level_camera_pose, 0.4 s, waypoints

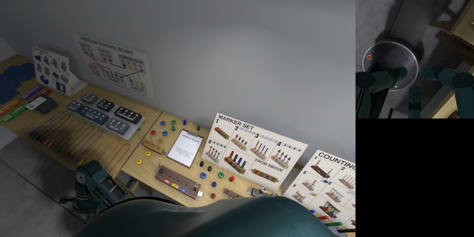R -332 758 118, 0 100 0, 47 0 88, 25, tips 0 -21 152, 18 10 152, -18 10 153. Base. Head -35 52. Camera 1662, 0 79 62, 100 0 0
R417690280500600500547500588025t500500500i500500500m500500500 B500500500 E500500

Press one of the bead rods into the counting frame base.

R418689283500600500551500586025i500501500m500501500
